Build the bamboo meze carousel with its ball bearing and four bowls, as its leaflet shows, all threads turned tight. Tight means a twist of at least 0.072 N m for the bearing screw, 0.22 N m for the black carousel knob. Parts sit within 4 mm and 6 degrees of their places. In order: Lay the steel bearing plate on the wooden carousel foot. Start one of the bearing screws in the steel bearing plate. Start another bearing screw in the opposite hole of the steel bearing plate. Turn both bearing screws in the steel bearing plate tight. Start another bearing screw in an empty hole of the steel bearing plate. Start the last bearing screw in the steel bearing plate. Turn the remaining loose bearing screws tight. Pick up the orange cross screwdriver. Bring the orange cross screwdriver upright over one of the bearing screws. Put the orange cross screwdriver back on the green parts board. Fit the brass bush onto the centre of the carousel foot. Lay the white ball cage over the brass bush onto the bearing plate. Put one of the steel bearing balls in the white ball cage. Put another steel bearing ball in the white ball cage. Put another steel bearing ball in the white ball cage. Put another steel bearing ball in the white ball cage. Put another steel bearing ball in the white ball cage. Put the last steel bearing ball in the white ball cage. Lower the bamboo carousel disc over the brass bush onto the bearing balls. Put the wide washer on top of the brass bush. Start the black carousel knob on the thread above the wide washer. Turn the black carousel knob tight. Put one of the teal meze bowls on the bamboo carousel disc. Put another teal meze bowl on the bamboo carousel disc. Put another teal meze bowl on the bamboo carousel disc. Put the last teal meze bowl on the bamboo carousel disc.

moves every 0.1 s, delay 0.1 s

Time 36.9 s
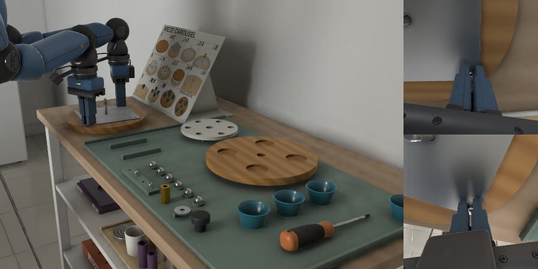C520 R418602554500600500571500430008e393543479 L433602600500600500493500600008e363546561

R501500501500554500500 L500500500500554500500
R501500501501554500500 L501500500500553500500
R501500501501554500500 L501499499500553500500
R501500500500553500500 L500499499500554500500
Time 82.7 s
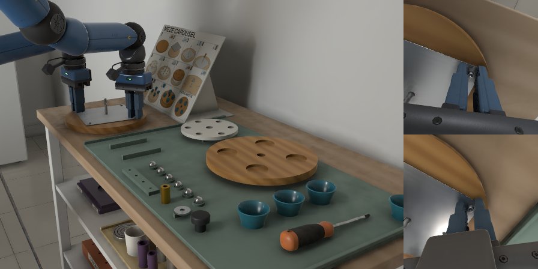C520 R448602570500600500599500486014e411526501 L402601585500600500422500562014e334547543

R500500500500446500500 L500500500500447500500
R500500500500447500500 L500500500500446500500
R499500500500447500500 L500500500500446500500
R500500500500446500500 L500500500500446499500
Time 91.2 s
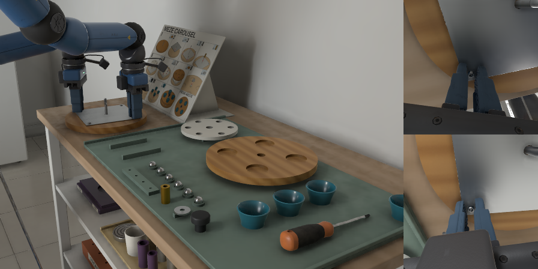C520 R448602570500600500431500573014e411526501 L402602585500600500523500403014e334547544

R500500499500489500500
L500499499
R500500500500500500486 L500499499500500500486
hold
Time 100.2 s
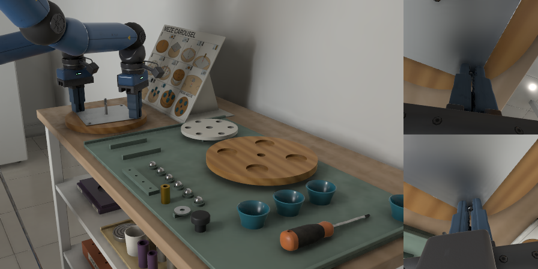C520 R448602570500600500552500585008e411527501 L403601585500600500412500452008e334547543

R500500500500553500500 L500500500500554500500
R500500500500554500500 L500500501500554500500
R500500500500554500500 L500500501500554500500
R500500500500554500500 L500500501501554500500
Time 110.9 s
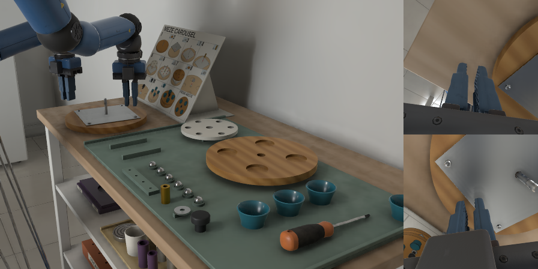C520 R446596580498600503401499489013e418537501 L391595602500600500587500450014e339548545

R528499446505479500500 L495487538500489500500
R528498447505480499517 L494489537501490501500
R527498447505481498500 L496498526501493501500
R528498447504482498500 L498506514500497500500
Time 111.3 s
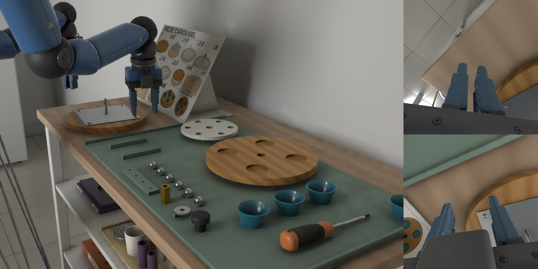C520 R459596556497599511409502459050e416544481 L389591618500600500594500465014e346548554

R529498447504482497500 L499505505
R529498447505483496500
R529498446505485495500
R529497447505485493500 L500500500
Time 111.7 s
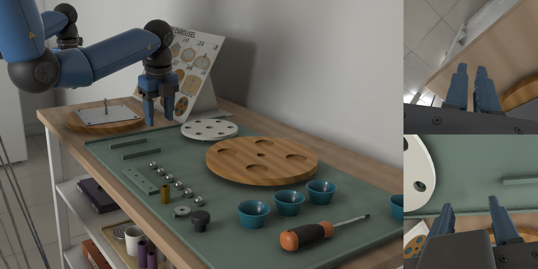C520 R472595533498598518423510437050e413547469 L389592621500600499594500466014e346548555

R529497448504486492500
R530498447503487492500
R530498447502487491500
R530498447502487490500
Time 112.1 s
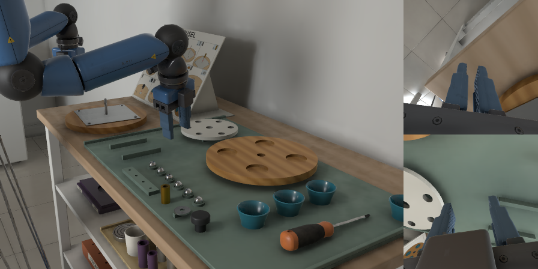C520 R485594509504597525440523423050e410548463 L389593621500600500594500466014e346548555

R530498447501487490500
R531498446500487489500
R531497446499486489500
R530497446498486488500
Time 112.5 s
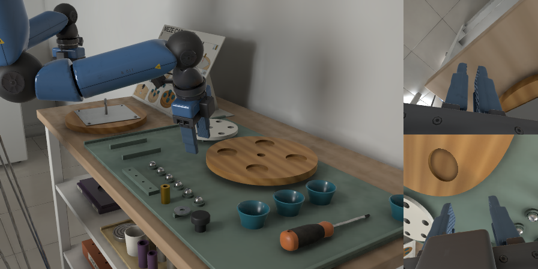C520 R499593486514595530462533413050e413547460 L389592621500600500594500466014e346548555

R531497446498486487500
R531498446497486487500
R531497446495485487500
R531497446494484487500
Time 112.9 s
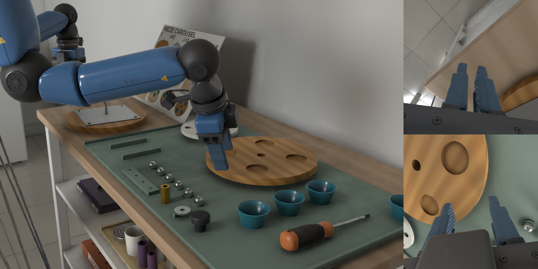C520 R512591462525592531489535407050e421546456 L389593621500600500594500466014e346548555

R531497445493484487500
R530497445492483487500
R530497445491483487500
R530497446490483487500
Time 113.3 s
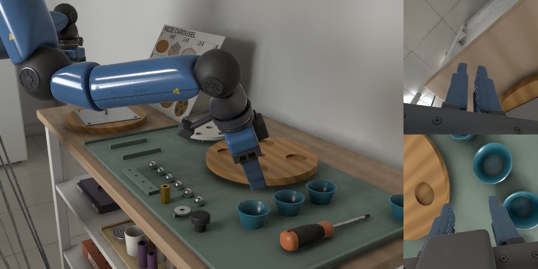C520 R526590438535589530520524405050e432542447 L389593621500600500594500466014e346548555

R530497446490482487500
R528498449490483487500
R521504463492487491500
R512509479494493495500
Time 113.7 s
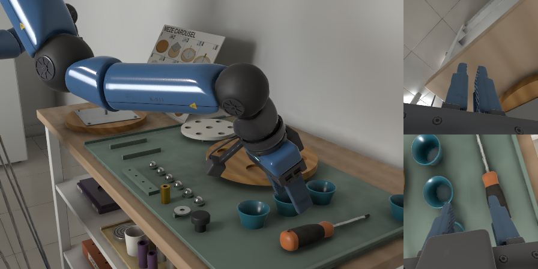C520 R538590415544585528547505412050e444534436 L389592621500600500594500466014e346548555

R505507490497497497500
hold
hold
hold
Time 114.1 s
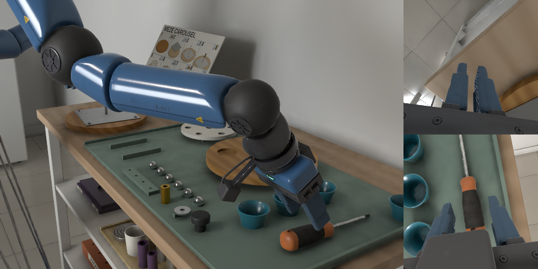C520 R541592412546585528552500415050e445533435 L389592621500600500594500466014e346548555

hold
hold
R501500500 L500500499
R501500500 L500500499
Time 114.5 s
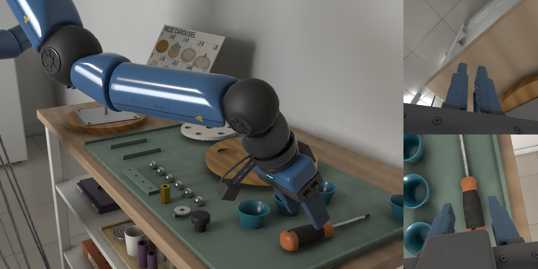C520 R541592412546585527552500414050e445533435 L389592621500600500594500466014e346548555

hold
hold
R501507501
R502514502500499500500
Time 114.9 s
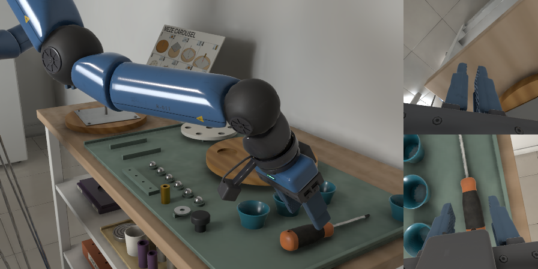C520 R541594412546585527552500414050e445533434 L389593620500600500594500466014e346548554

R502516501
R501515500
R499514500
R499512500
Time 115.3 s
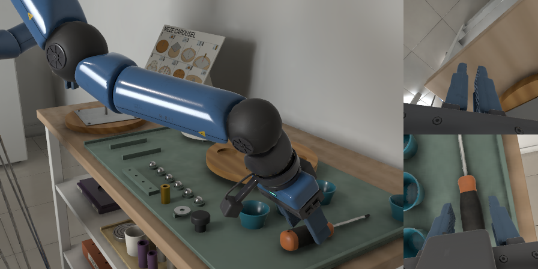C520 R542601412545585528553500415050e447531434 L389593620500600500594500466014e346548554

hold
R500501500
hold
R500500500500500500460
R499500500500500500460
R499500500500500500460
hold
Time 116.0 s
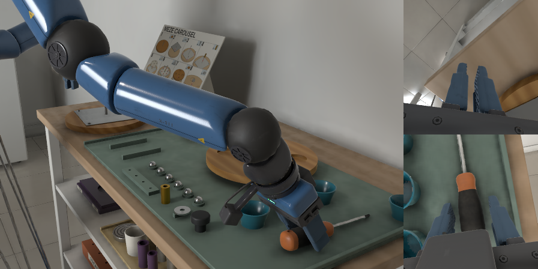C520 R541603412545585528552500415050e448531433 L389593620500600500594500466014e346548554

hold
R500499500500500500463
hold
hold
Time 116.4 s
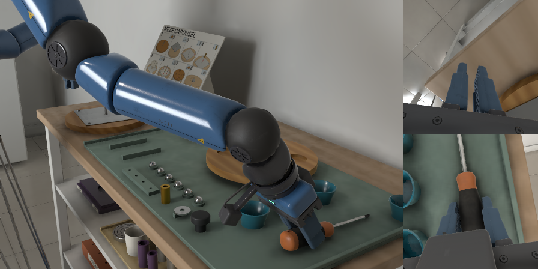C520 R541603412545585528552500415033e448531433 L389593620500600500594500466014e346548554

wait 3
R500500500
hold
hold
R500488500
R499477502500501500500
R491472512504504502500
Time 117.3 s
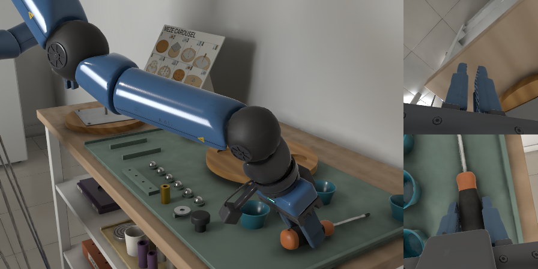C520 R541598412545585527552500414033e446532434 L389593620500600500594500466014e346548554

R480472525508508503500
R471478537512511504500
R465486545515514506500
R462489548516514508500
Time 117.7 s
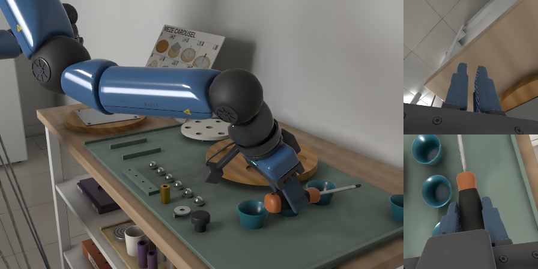C520 R532589424545583532539514409033e432541444 L389593620500600500594500466014e346548554

R462489549517513508500
R462489549517512509500
R462489549516511510500
R461489548515510511500
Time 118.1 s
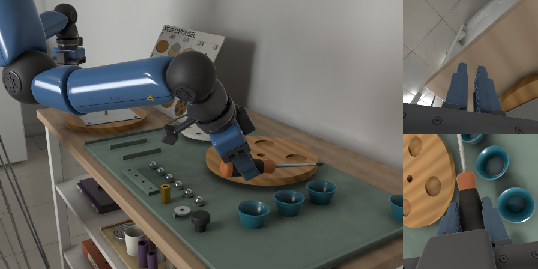C520 R515584446542580543517540410033e415547453 L389593620500600500594500466014e346548554

R461489549515509512500
R461488549515508513500
R461488549515506514500
R460489549514504515500
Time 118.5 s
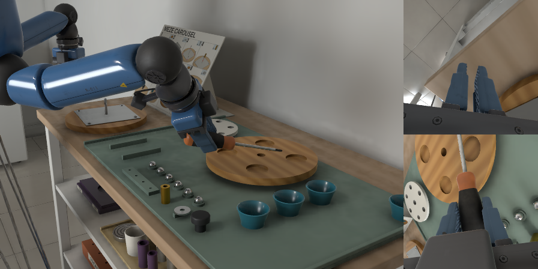C520 R497578467534577554495559420033e401548460 L389593620500600500594500466014e346548554

R459489548512503517500
R459488548511502518500
R459488549510500518500
R459489548509499519500
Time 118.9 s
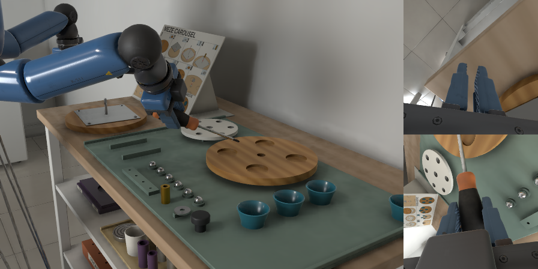C520 R479573489517573566475568431033e391548461 L389593620500600500594500466014e346548554

R458488547507498520500
R458488547505496521500
R458488547503495522500
R458488546501495522500
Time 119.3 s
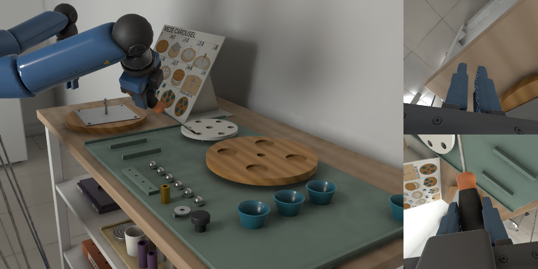C520 R460568510492569572457562435033e389547458 L389593620500600500594500466014e346548554

R458488546500496522500
R459488546497496522500
R458488545495496522500
R458488544493497522500
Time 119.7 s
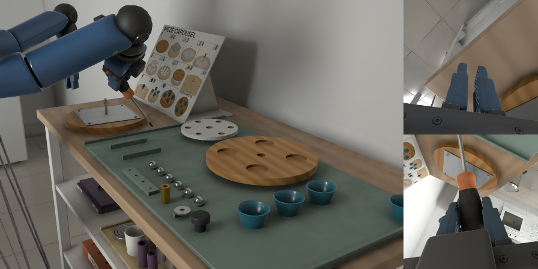C520 R442563530465565567444543429033e395548456 L389593620500600500594500466014e346548554

R459487544492498521500
R460487544490498520500
R462489542489499519500
R472498531491500514500
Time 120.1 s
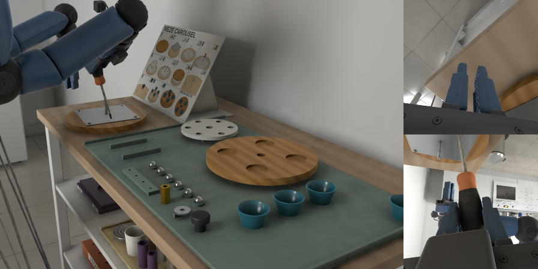C520 R423558549443560556437513423033e404548463 L389593620500600500594500466014e346548554

R484506519495501509500
R493506508498501504500 L500499499
hold
hold
